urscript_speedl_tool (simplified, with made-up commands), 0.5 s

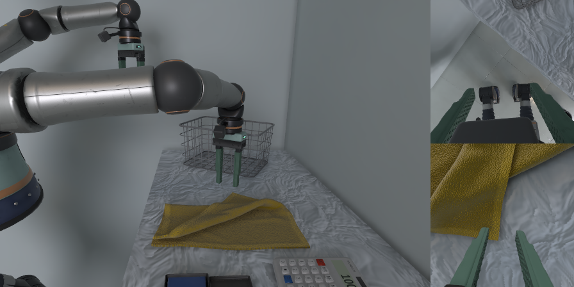R 42 309 752, 0 100 -1, -90 0 44, 38. L -257 89 935, 0 100 0, 76 0 -64, 80. Camera 361, 1 26 96, 100 -3 0

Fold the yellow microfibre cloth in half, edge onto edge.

right: speedl(in_tool([-0.006, -0.006, 0.004, 0.01, -0.02, -0.01]), a=5)
right: rq_move(133)
left: speedl(in_tool([0.000, 0.000, 0.000, 0.00, 0.00, 0.00]), a=5)
left: rq_move(0)
